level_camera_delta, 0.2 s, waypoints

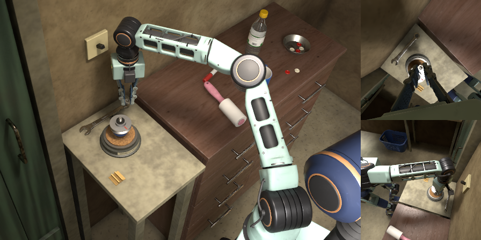R -61 1095 950, 0 100 0, 98 0 21, 16. Camera 2141, 8 78 62, 99 -10 0

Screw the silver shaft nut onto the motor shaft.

R492459473499485499491
